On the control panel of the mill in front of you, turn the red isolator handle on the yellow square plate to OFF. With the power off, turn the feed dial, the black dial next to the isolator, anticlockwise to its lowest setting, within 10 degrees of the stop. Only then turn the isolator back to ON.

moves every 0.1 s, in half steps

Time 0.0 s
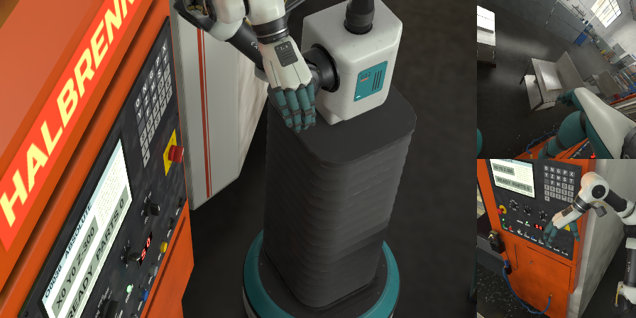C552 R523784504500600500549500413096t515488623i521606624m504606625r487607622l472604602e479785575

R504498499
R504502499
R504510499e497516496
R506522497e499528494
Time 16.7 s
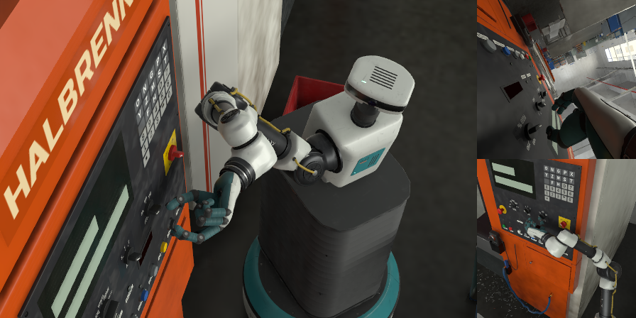C552 R470806454414463464527526407033t517526624i524574625m506574625r491540566l479539559e488849558

R532500596475496508500t499495501
R527502601481500507500
R525504599485502505500
R524502595484502503500t499499500
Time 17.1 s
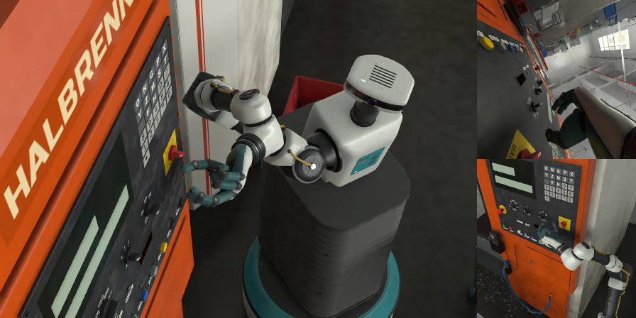C552 R475807473416455469527514405037t516521624i524574625m506574625r491540566l479539559e479857572

R512500583484504501500
R497498565484504499500
R484498537488504498500
R480498515491504497500
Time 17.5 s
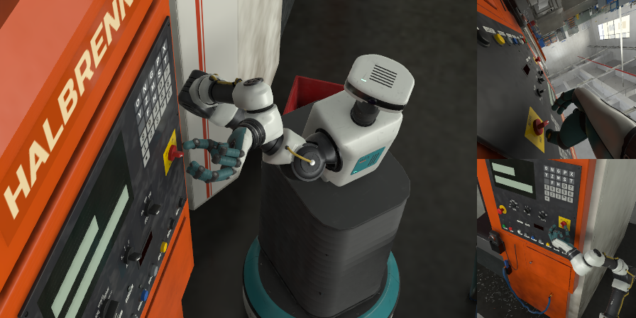C552 R474807487416451477525502403038t515521624i524574625m506574625r491540566l479539559e475864580

R488496502
hold
hold
hold
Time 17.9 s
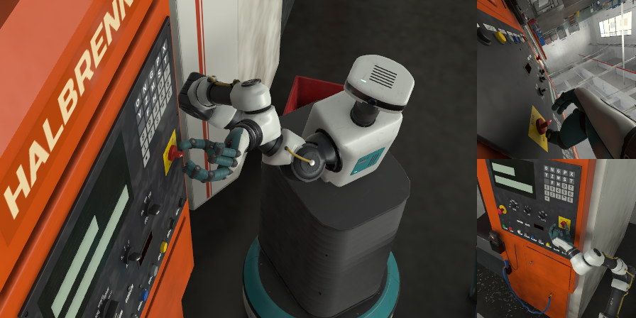C552 R473807487415452478525501403038t515521624i524574625m506574625r491540566l479539559e474865579

R502498502
hold
R502500500500502500500
R502502498498504498500
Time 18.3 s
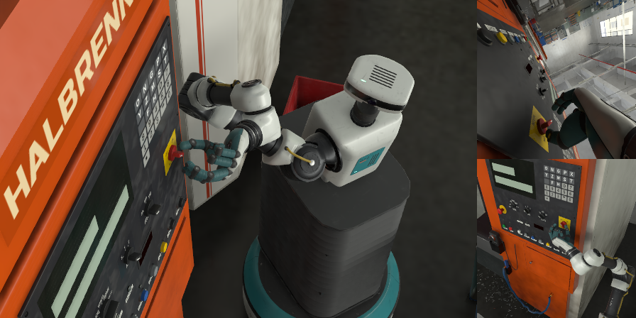C552 R473807487415452478524501403038t515521624i524574625m506574625r491540566l479539559e474865579

R501504494497504496500
R501506492497506494500
R498506490495508495500
R500504488493508493500
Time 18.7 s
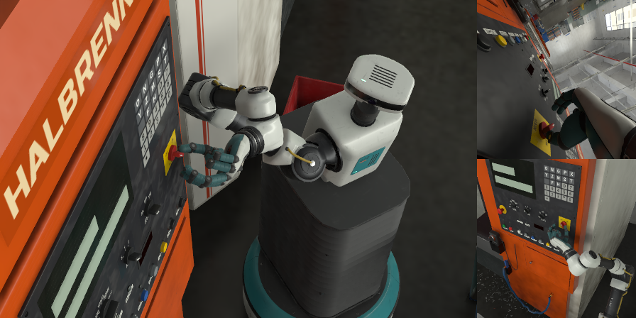C552 R472809486413454484519498402039t513519624i524574625m506574625r491540566l479539559e475863577

R497504484490510491500t503501500
R495500483484514488500t504503500
R495496483475516486500
R495492483472516488500t505505500
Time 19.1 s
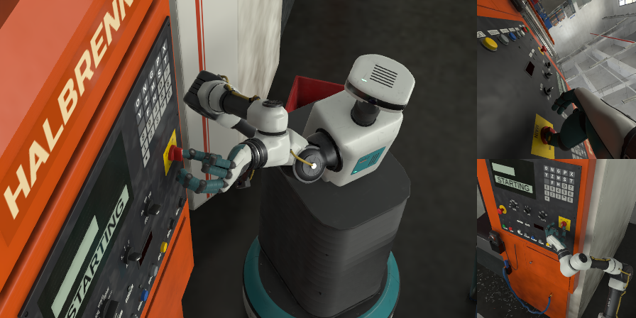C552 R471809483408461500507482402042t513516625i524574625m506574625r491540566l479539559e479857573

R495492485472512492500t505506499
R496492488477508496500t505507499
R499492494484506499500t503508499
R502492500t501508499
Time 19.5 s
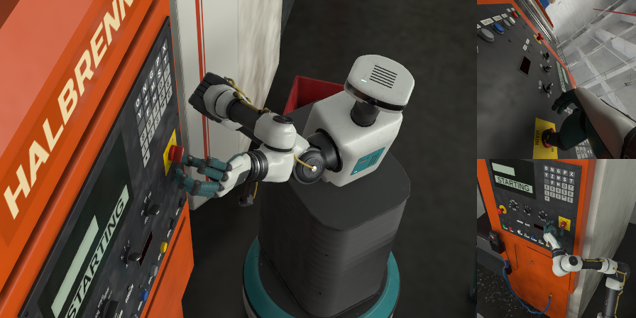C552 R470809481407465512500468405041t517517624i524574625m506574625r491540566l479539559e483853568

hold
Rt500509499
Rt499509499
R504498501t498495500i500513500m500513500
R507502505501498504500t498493500
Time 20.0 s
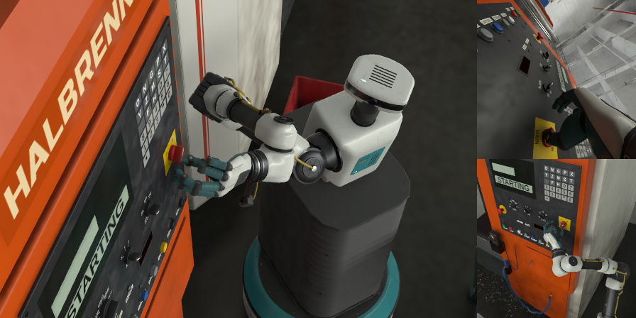C552 R470809482407465512500468405045t517517624i524577625m506577626r491540566l479539559e483853568

R517508503503500508500t498491500
R530512497504500512500t499493500
R546518482505500515500
R557524464503500518500
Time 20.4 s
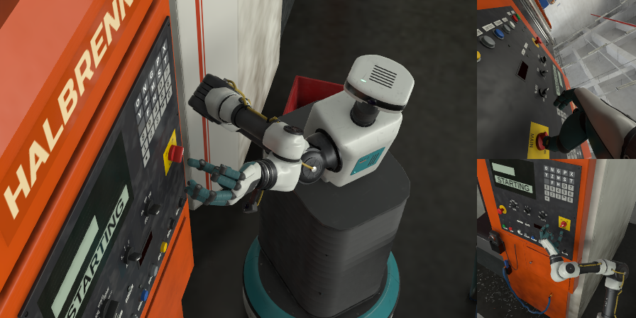C552 R476812480410457510503470405063t515508624i524586625m506586625r491540566l479539559e483853566

R559530450503500518500
R555534440503500518500
R547532443503500516500
R538530451502498512500
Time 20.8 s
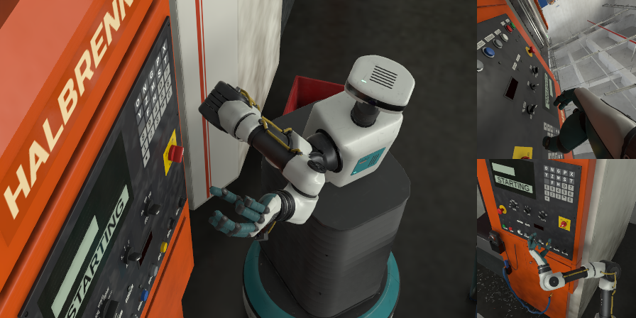C552 R488820466417445509507474404064t515508624i524586625m506586625r491540566l479539559e490848556

R525518467501498508500
R510506488501500504500
hold
hold
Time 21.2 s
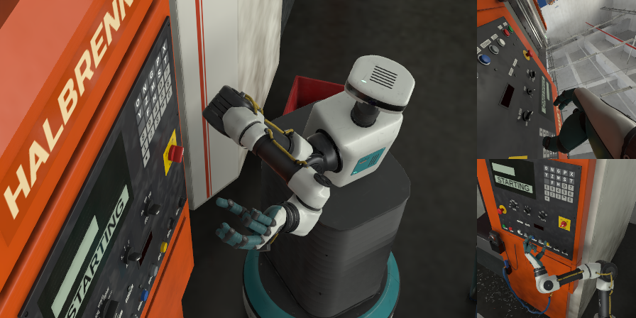C552 R490822463418443508508474404064t515508624i524586625m506586625r491540566l479539559e492847552

hold
hold
hold
hold
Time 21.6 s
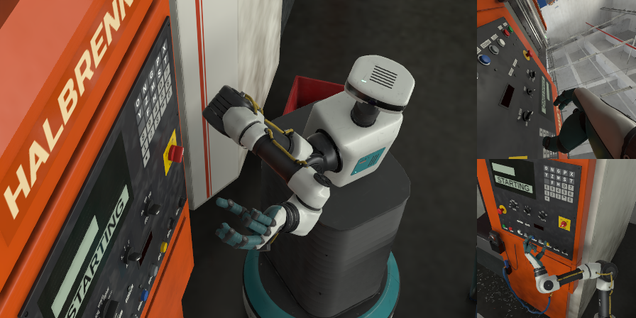C552 R490822462418443508509474404064t515508624i524586625m506586625r491540566l479539559e492847552

hold
hold
hold
hold
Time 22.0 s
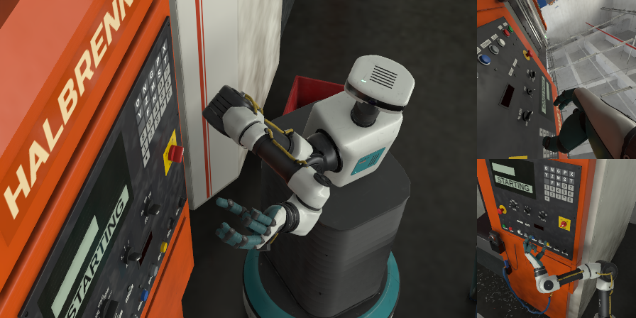C552 R490822462418443508508474404064t515508624i524586625m506586625r491540566l479539559e492847552

done
